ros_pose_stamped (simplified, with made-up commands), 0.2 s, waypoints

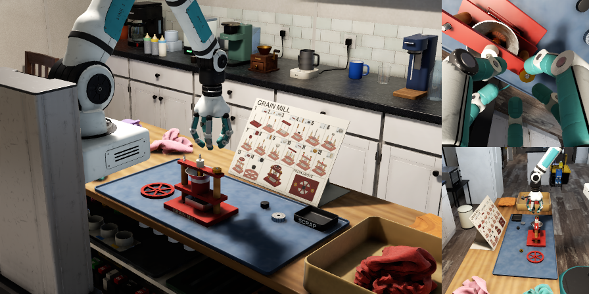R 527 7 243, 0 0 -100, -42 -91 0, 42, tips 0 -29 147, 27 -9 146, 17 23 146, -17 24 146, -27 -9 146. Base. Camera -710 -1021 804, 73 59 -34, 63 -78 0
pose: {position: {x: 0.5272, y: 0.0066, z: 0.2425}, orientation: {x: -0.977, y: 0.215, z: -0.001, w: 0.001}}
gripper: {position: 0.0416}
thumb: {thumb_x: 0.0000, thumb_y: -0.0288, thumb_z: 0.1467}
index: {index_x: 0.0275, index_y: -0.0087, index_z: 0.1463}
middle: {middle_x: 0.0166, middle_y: 0.0231, middle_z: 0.1463}
ring: {ring_x: -0.0172, ring_y: 0.0236, ring_z: 0.1465}
little: {little_x: -0.0275, little_y: -0.0086, little_z: 0.1464}
base: {forward: 0.0000, left: 0.0000, turn_left: 0.000}

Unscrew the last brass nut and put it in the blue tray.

pose: {position: {x: 0.5117, y: -0.0235, z: 0.2153}, orientation: {x: -0.938, y: 0.347, z: 0.001, w: 0.001}}
gripper: {position: 0.0415}
index: {index_x: 0.0276, index_y: -0.0087, index_z: 0.1463}
middle: {middle_x: 0.0167, middle_y: 0.0231, middle_z: 0.1462}
ring: {ring_x: -0.0172, ring_y: 0.0237, ring_z: 0.1464}
little: {little_x: -0.0281, little_y: -0.0087, little_z: 0.1463}
